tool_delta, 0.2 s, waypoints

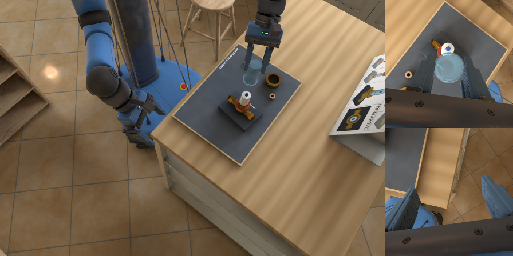R -92 806 357, 50 85 -15, -29 0 -96, 94. L 202 727 517, -12 83 -55, -98 -1 20, 40. Base. Camera 956, 2 92 40, 100 -2 0

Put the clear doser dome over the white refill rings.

R500500500 L517501514500500500495 B500500500
